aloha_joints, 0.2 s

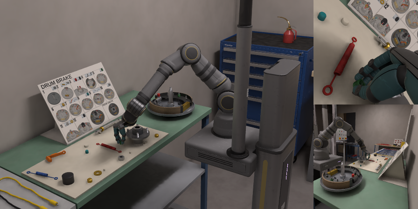R joints -22 36 37 103 -74 55 111, 421 316 900, 0 0 -100, 98 -20 0, 7, tips 13 28 104, 21 47 106, 6 48 106. Torso joints 547. Base. Camera -597 1422 1689, 55 -74 -38, -81 -58 -3
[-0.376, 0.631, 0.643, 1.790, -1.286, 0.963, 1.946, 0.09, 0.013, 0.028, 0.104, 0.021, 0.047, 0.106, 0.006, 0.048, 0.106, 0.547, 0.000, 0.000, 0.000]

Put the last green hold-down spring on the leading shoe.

[-0.227, 0.539, 0.682, 1.781, -1.202, 0.929, 1.758, 0.00, 0.014, 0.036, 0.102, 0.019, 0.042, 0.104, 0.005, 0.045, 0.104, 0.547, 0.000, 0.000, 0.000]
